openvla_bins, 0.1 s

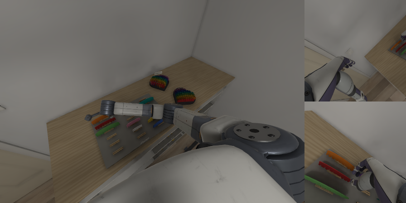R -284 97 699, 1 65 76, -54 -64 55, 13, tips 15 38 125, 21 66 125, 4 66 125, -10 41 67, -21 38 63. L -596 149 134, 0 64 77, 44 69 -57, 96, tips 15 12 123, 21 -106 124, 4 -106 125, -13 -107 122, -28 -104 102. Base. Head -26 50. Camera 687, 0 -64 -77

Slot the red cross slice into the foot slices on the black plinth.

120 132 125 129 127 127 34 128 128 128 128 128 128 128 128 128 128 128 128 128 128 128 128 128 128 128 128 128 255 128 128 128 128 128 128 128 128 128 128 128 128 128 128 128 128 128 128 128 128
